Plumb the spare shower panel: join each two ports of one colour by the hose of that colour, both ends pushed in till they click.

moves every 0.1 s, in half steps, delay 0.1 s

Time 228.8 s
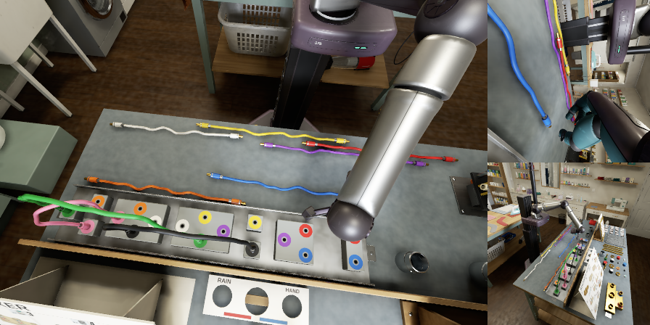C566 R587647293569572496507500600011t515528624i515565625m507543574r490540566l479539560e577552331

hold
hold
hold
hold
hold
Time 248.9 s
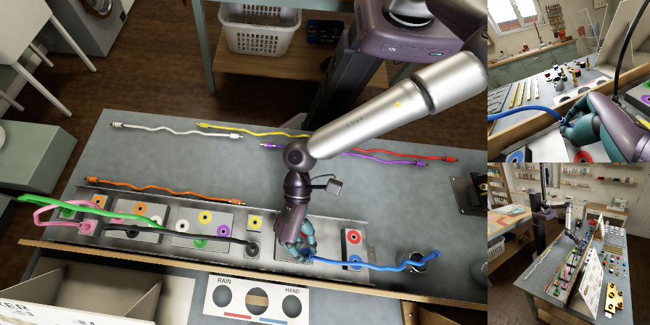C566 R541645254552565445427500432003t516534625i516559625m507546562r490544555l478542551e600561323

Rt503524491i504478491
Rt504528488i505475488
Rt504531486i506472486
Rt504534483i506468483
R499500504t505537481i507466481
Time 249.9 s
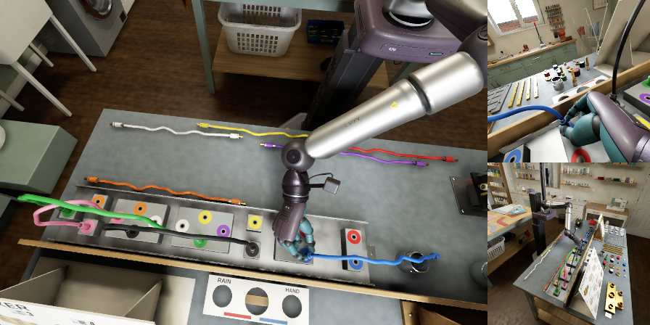C566 R540646255552565445427500432001t516535624i516558625m507545563r490544555l478542551e600562323

hold
hold
R501512506e507514497
R500518508i507465480e505518497
R502522509e502514498
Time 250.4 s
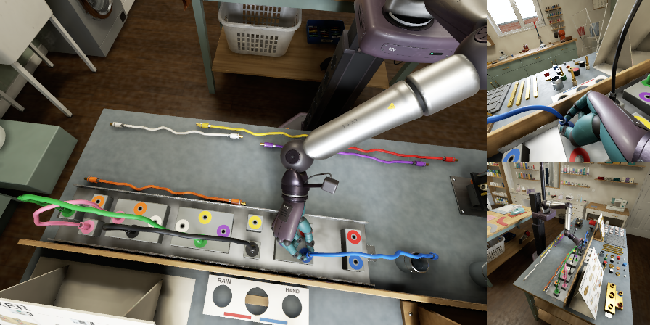C566 R540647255552565444427500431001t517535624i517558625m507545563r490544555l478542551e599563323

R502526509e498512500
R502530509t503537480e496516499
R502532509e498516500
Re502516498
hold
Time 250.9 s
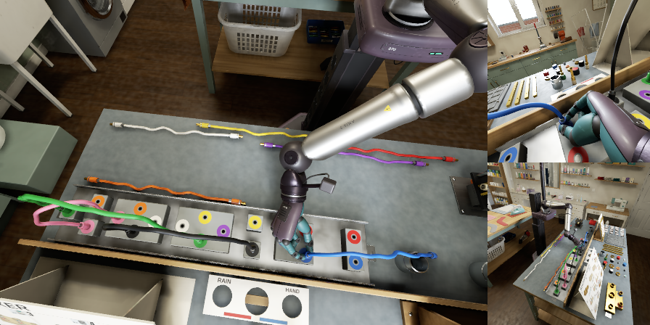C566 R540649255552564444427499432001t519536624i516559625m507545563r490544555l478542551e599565323

R505522507
hold
hold
R503510505
R502500502t500528487i505472486
R500496502t500510497i502490497
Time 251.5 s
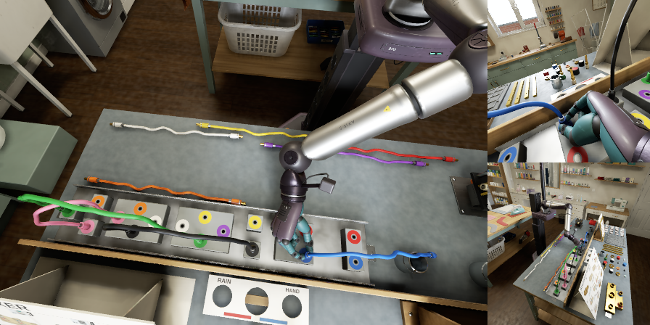C566 R540649255552565444427499432001t520536624i516559625m507545563r490544555l478542551e599565323

R498492502t500499500i500501500
Rt501497500i500503500
R497492503t500496500i499505500
R485488519t498491500i499510500m500499505r500498504l500498504
R478478540t496492500i499507500m500499504l500499503
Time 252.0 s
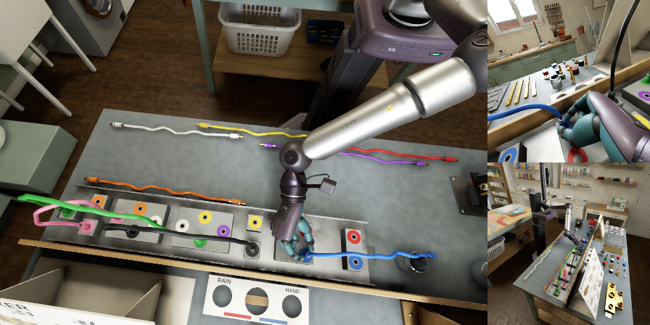C566 R539648255552565445427500432007t520531624i516563626m507545563r490544555l478542551e599564323

R496460561505494507500t496495500m499499509r500499505l501498506
R531442571511484513500r500499502l501499503
R581434560519474523500i500499500m500500503r500497504l500500502e590432500
R618438539526466529500m500500502r500498504l500500502e622434503
R640448518529460535500m500500502e648446509
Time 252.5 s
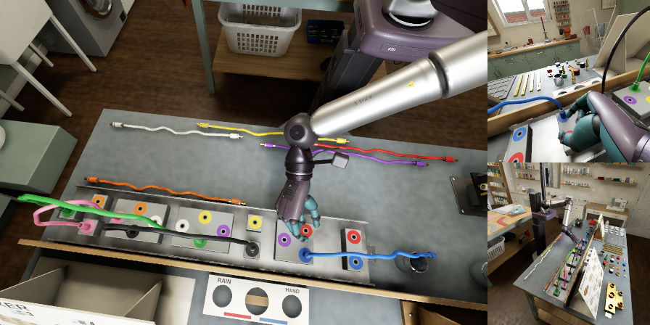C566 R545638268550574455434499425016t516525624i515569626m506543571r490540562l478540556e604555324

R648458501530456540500t500501500m500500503r500501503l501499503
R646472490527454545500t500508498i501493498m500501501r500501501l501500501
R644480480524454547500t500501500i500499500m500501501r500500501l500500502e646482536
R641486475520454548500t500509498i501491498m500500499r500500499l500500499e642496541
R640488473518456547500t501514496i502486496m500500497r500500497l500500498e639506548
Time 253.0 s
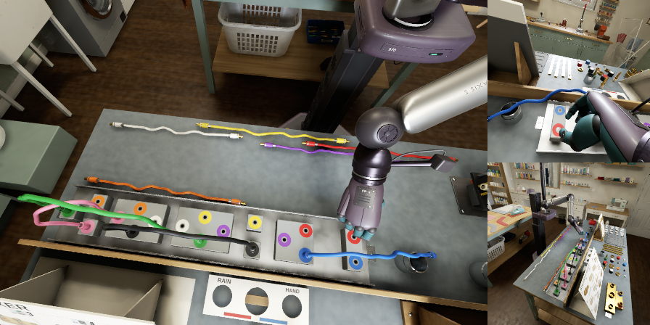C566 R575632268532593486461499408011t516529624i516565625m506544574r490540565l479539559e636545328

R642494471514456548500t499498501i499502501m500500501r500500501l500500501e633514555
R645502468511456550500e627524562
R646514462507456549500m500500502r500500502l500500502e615538561
R645526457504460546500i499504500e605550561
R633538457501464541500e586560553
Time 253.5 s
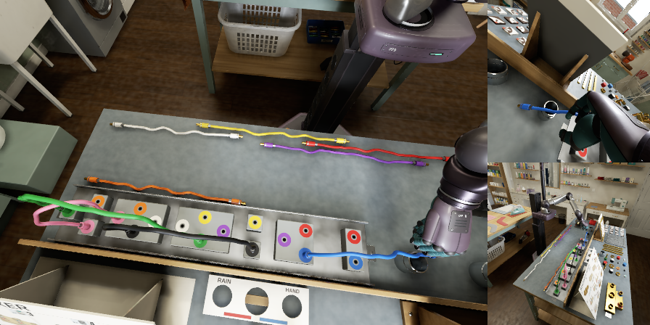C566 R605633261498600500494500400012t515528625i515566626m506544574r490540566l478539560e665549340

R616548461499472533500e566562542
R580552471499482520500
R547548482
R518532492
hold
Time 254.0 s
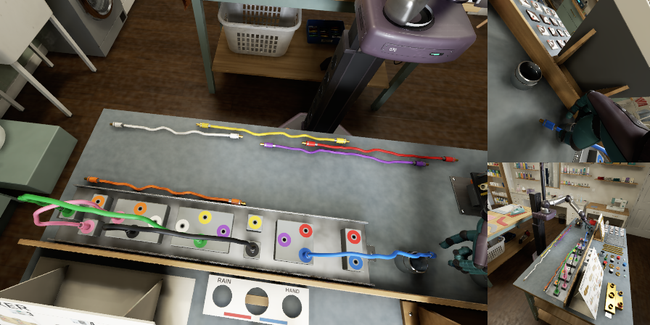C566 R625643254479598499510501401013t515527625i515567625m506544574r490540566l478539560e678560348

R500504502498500500500
hold
hold
hold
R497518505500504500500
R498536508500508500500
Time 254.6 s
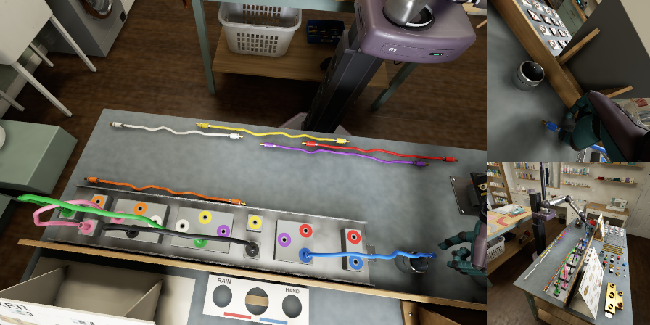C566 R625644253479598498510500401013t515527625i515567625m506544574r490540566l478539560e678562348

R499548506500508500500
R499544504500506500500
R498530502
hold
hold
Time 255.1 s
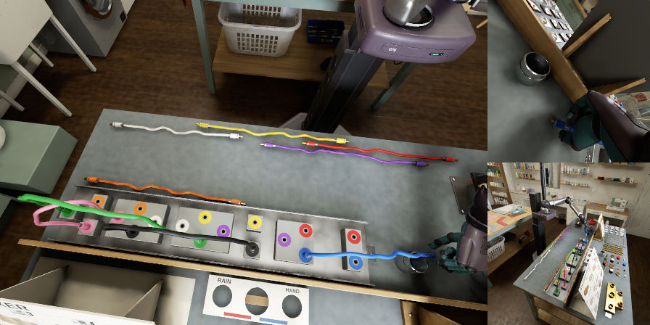C566 R625653254479598499506500400013t515527625i515567625m506544574r490540566l478539560e678566347

hold
R499498504
Re503506503
R499502504
R498506502
R498508502
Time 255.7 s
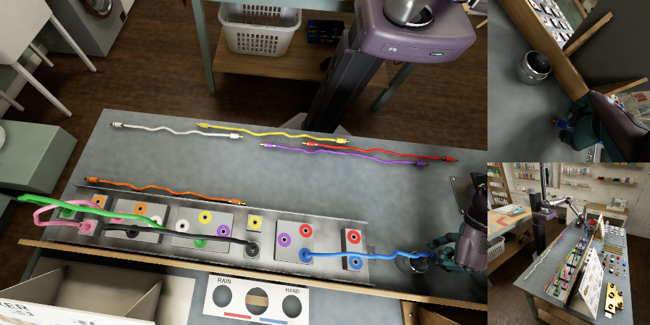C566 R625654254479598499505500400013t515527625i515567625m506544574r490540566l478539560e678567348

R498508502
R498508502
R500508502
R500508502
R500506502
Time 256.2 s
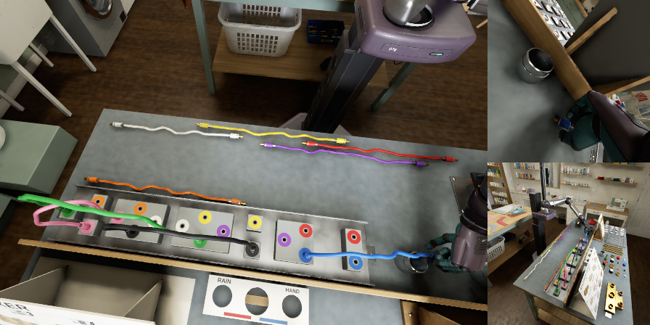C566 R625656254479598499505500400013t515527625i515567625m506544574r490540566l478539560e678568347

R498504502
hold
hold
hold
Rt500507499i500496500
hold
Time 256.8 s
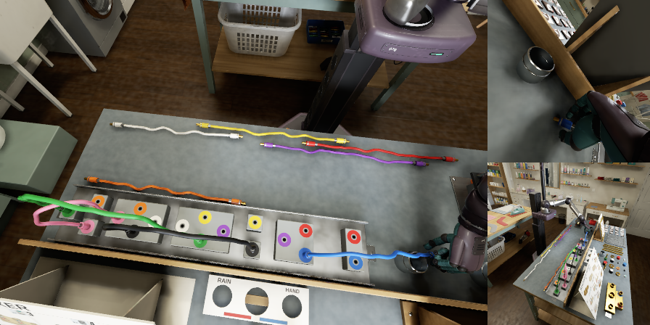C566 R625657254479598499505500400013t515527625i515567625m506544574r490540566l478539560e678569347

Rt500506500i500496500
Rt500504500i500496500
Ri500496500
Rt500501500i500499500
Rt502510496i502490496m500500499r500500499l501500499
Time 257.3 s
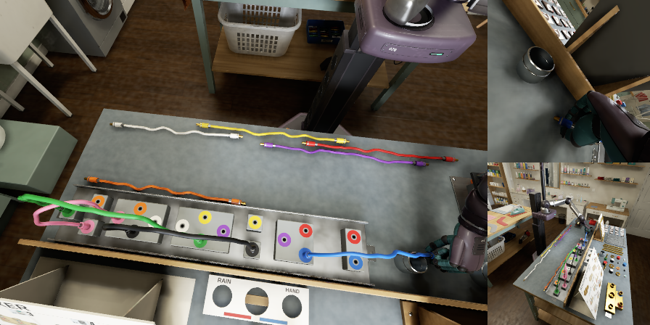C566 R625657254479598499505500400004t515534625i515562626m507544574r490540566l478539560e678569347

Rt503521492i504480492m500500497r500500497l501500497
Rt504527488i505474488
Rt503526489i504475489m500500497r500500497l501500497
Rm500500497r500500497l501500497
Rm500500497
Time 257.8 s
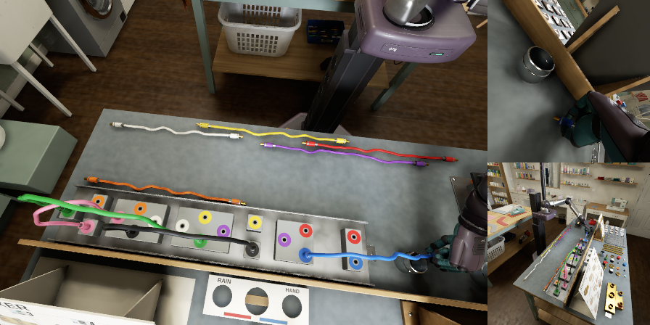C566 R625657254479598499505500400001t515536623i516560625m507544571r490540563l479539556e678569347

Rm500500497r500500497l500500498
Rm500500497r500500497l500500498
hold
Rm500500497r499501498l500501498
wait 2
R499472504m500501498r500501499l500501499
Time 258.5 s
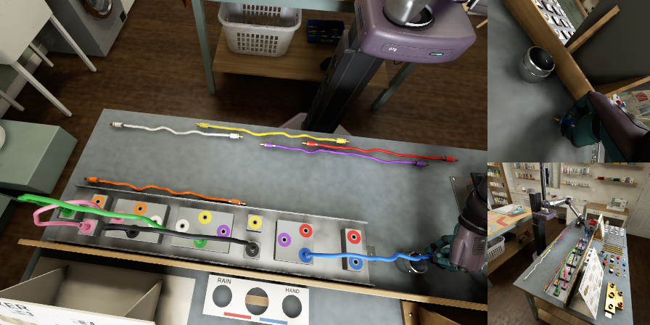C566 R625657254479598499505500400001t515536623i517561625m507544565r490540558l479540552e678569347

R497446505500496500500e506470510
R489418522500488500500e507452514
R475414546500478500500r500501499l500501499e507446516
R458434576500470500500e503452513
R446466600500464498500e499468506
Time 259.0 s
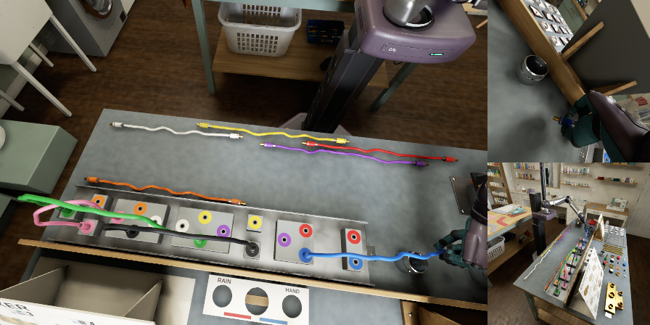C566 R624646257479598498511500401001t515536623i517561625m507545563r490541557l478541551e679562349

R439488615500458498500t504524490r499502499e495488497
R435496621500456500500e487498487
R433498622500454500500e475504474
R433500622500454500500e463508463
R433500622500454498500e452512452
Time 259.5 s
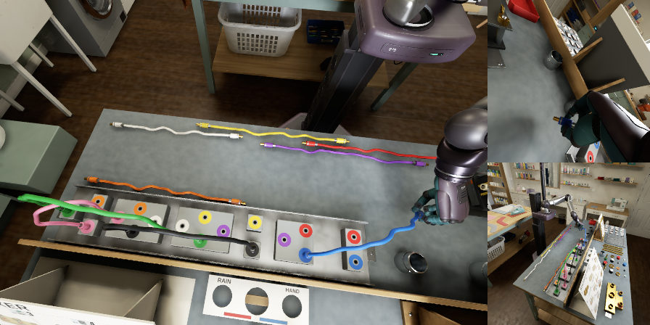C566 R611641280480598492541500409001t515536623i517560625m507545563r489543555l478542551e678558348

R433502624500454498500e443516446
R433502624500456498500e431522441
R433508620502460498500e424532439
R445534598502466498500e427548444
R461562573502472498500e433562454
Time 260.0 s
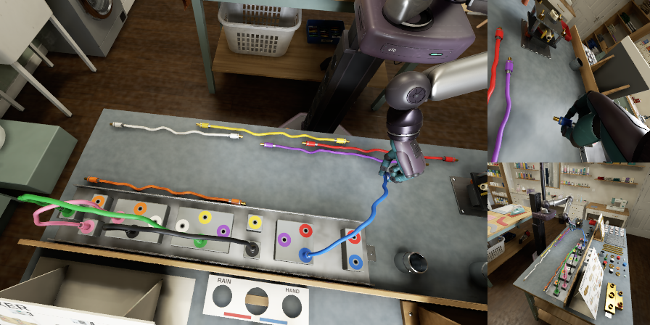C566 R597641306484598485568500427001t515536623i517560625m507545563r489543555l478542551e666562337

R478572544502482498500e454556469
R489564520
R496548507
R497538503
R497522503
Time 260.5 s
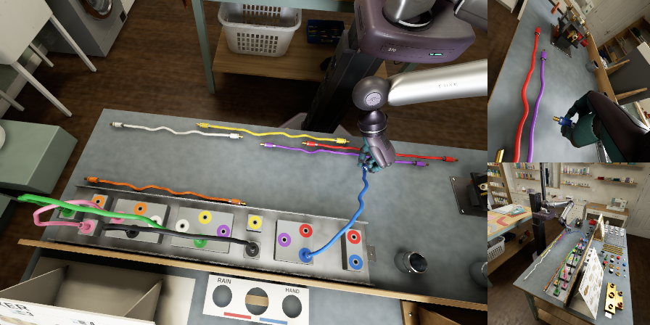C566 R592654315487598484577500437001t515536623i517560625m507545563r489543555l478542551e656572331

hold
hold
Rt505525489
hold
Rt504519493i503481493
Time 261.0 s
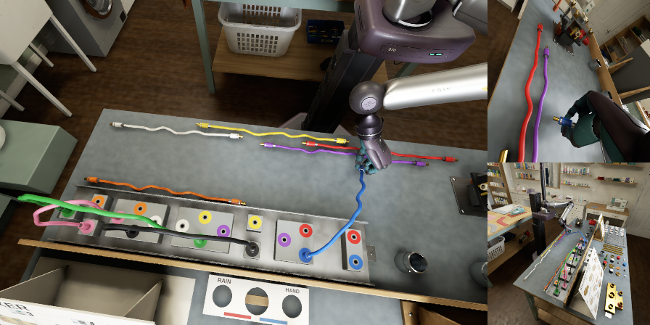C566 R592657315487598484577500436001t515536623i517560625m507545563r489543555l478542551e655573330

Rt501506498i501493498
Rt499499500i499501500
Rt499497500i499503500
Rt500495500i499505500
Rt500491500i499507500m500499505r500498504l500498504
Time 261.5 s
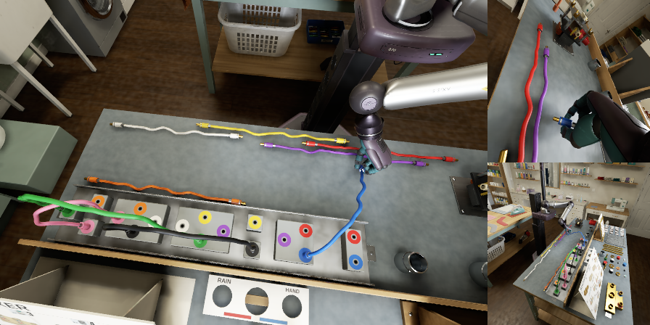C566 R592657315487598484577500436004t515534624i517563625m507545563r489543555l478542551e655573330

R500500502i498505500m500498507l500499503
Ri499502500m500498508r500498507l501498506
Rm500500506l501500503
Rm500500502r500500502l500500503
R498494502t500500501m500500502r500500502l500500502
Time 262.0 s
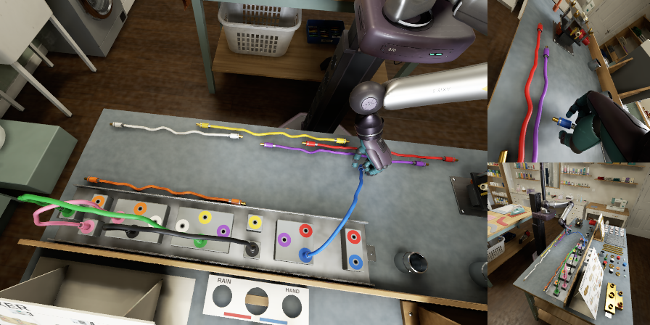C566 R592657315487598484577500436015t515526624i515569625m507543571r490541562l478540556e656573330

R498474502m499501502r500500502e505490503
R498452502498504500500m499501502e509478506
R500450502498520500500r500500502l501500501e522466513
R500464502500540500500
R500478500500558502500
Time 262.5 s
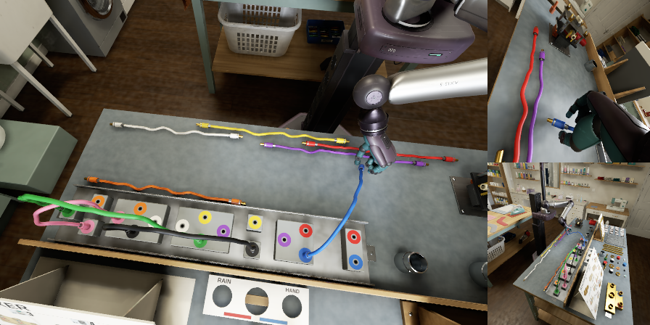C566 R592651315486598484575500434015t515525625i516568625m506544574r490541565l478540558e657570331

R500488500500566502500t500501500r500499501l500499501
R500494500498570502500t501509498i500494499m500500499r500499500l500499500e560456543
R500494500500570502500t500502500i499497500m500500501l500499501
R500496500500570502500t501510497i501491498m500500499r500500499l501500499e561462555
R500496500499570504500t500498500i500501500m500500501r500500501l501500500
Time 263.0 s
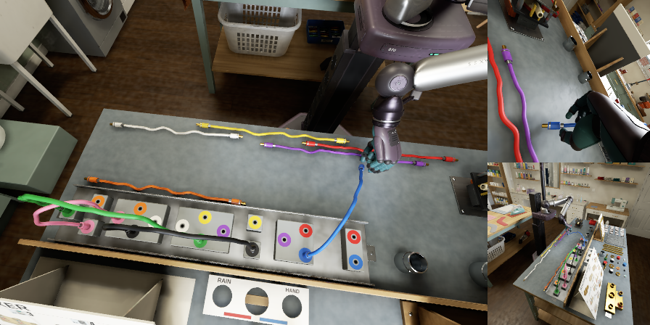C566 R592648315480598492536500407009t515531624i516565625m506544574r490540566l478539559e668560339

R500496500499570504500t500497501
R500492500499570504500i499504501r500500501
R498494500500570502500t500497501e529440552
R498494500502568502500
R498496498502568502500
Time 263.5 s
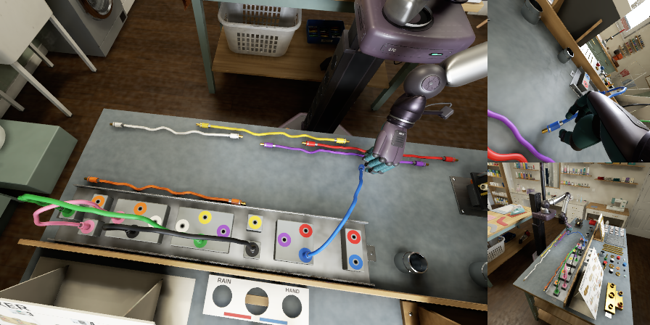C566 R592647315477597504484500401012t515528625i515566625m506544574r490540566l479539559e677549351

R498496498501570504500
R497494497501570504500
R496494499501570504500
R496494501502570502500
R496494501502570502500
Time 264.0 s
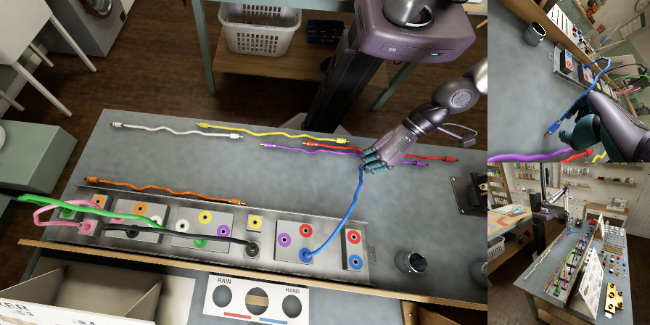C566 R592647314481597516437500423012t515528625i515566625m506544574r490540566l479539559e670531355

R496494501502570500500
R496494501504570501500
R496496501504570501500
R496496501504570501500
R496496501502570500500e454504467
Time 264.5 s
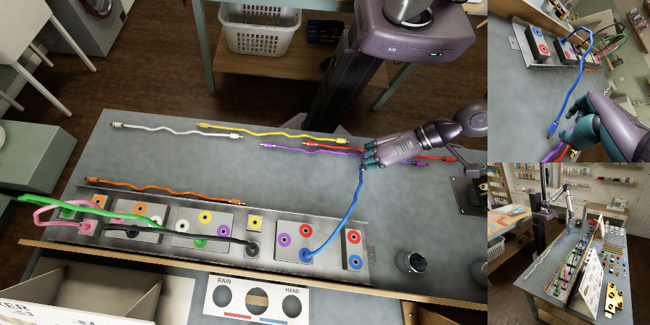C566 R592646314491597524406500465012t515528625i515566625m506544574r490540566l479539559e655522350

R495496503502568498500
R493494503502568498500
R493494503502570498500
R495496503504570499500
R495496503502570498500
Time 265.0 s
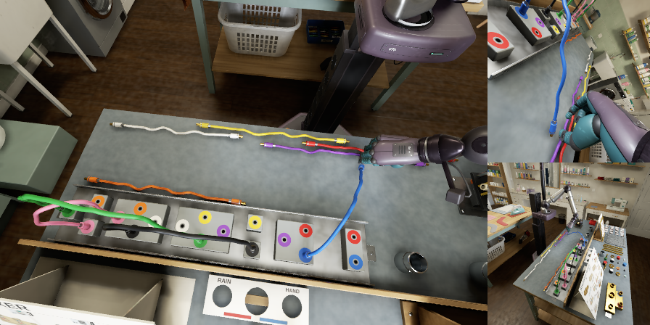C566 R592645314505596527401500517012t515528625i515566625m506544574r490540566l479539559e646524343

R495494503502566498500
R495496503502560498500
R496502501502542498500
R496510501500526498500
hold
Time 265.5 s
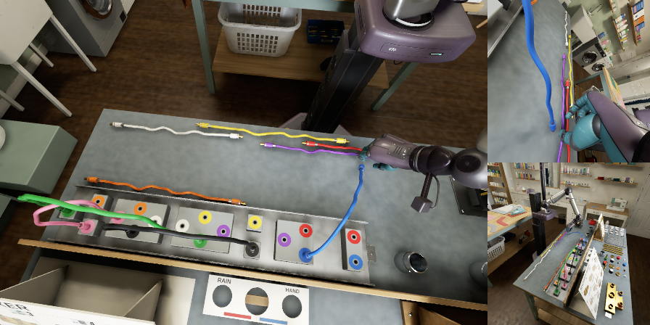C566 R592645314517596523420500560012t515528625i515566625m506544574r490540566l479539559e639528337

R498504502500504500500
hold
hold
hold
R499510504493498505500
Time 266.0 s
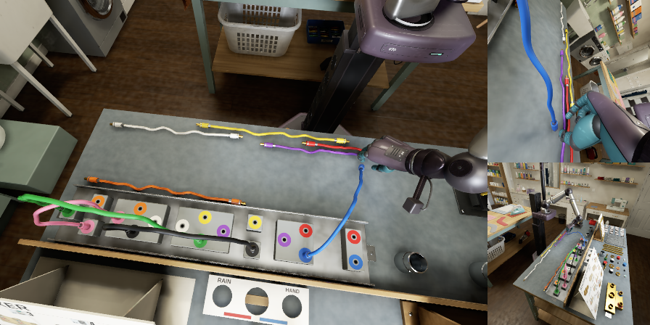C566 R592646314519596523423500564012t515528625i515566625m506544574r490540566l479539559e638530336

R501520506488496509500
R502530509482494514500
R503534507480494516500
R503536507485496511500
R501536504
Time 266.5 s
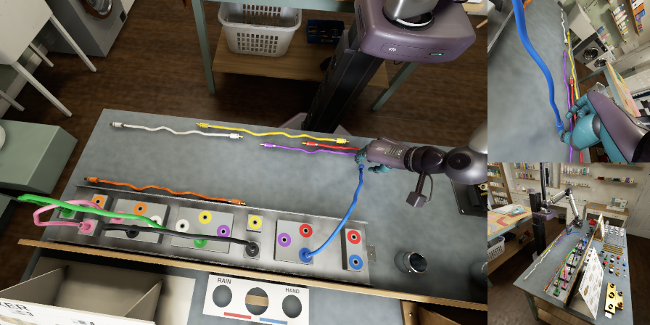C566 R592651315510599514421500561012t515528625i515566625m506544574r490540566l479539559e643531337

R499524504
hold
R498502502
hold
Rt500506500i500496500
hold
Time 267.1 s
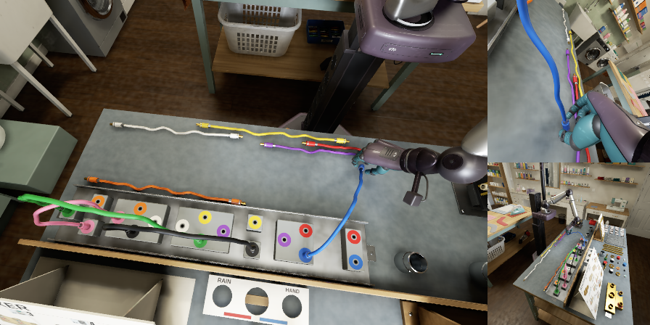C566 R592655315509599512421500561012t515528625i515566625m506544574r490540566l479539559e645534336

Rt500506500i500496500
Rt500505500i500496500
Rt500505500i500496500
Rt500506498i500495498r500500499
Rt502517493i503483493m500500497r500500497l500501498
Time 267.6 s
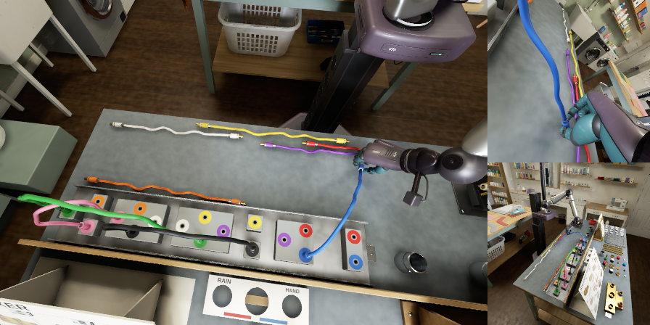C566 R592655315509599512421500561003t515534625i515562626m506544574r490540566l479539559e645534336

Rt503527488i505474488l500500497
Rt503529486i505472487m500500497r500500497l501500497
Rm500500497r500500497l501501498
Rm500500497r500500497l501501498
Ri504472487m500500497r500500497l500500498
